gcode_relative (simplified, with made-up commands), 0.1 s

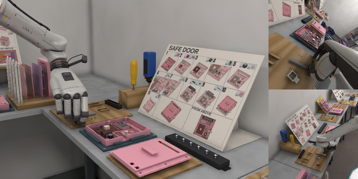R 434 -333 1, 0 0 -100, -84 -54 0, 12, tips 25 43 154, 25 90 157, 9 62 106, -14 57 94, -31 56 84. Base. Camera -509 -517 362, 97 -2 -25, -2 -100 1

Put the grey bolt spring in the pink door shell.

G91 G1 X0.0 Y0.0 Z0.0 A0.0 B0.0 C0.0 S4.7
M100 (thumb) -0.1 6.6 0.0
M100 (index) 1.2 -6.1 0.1
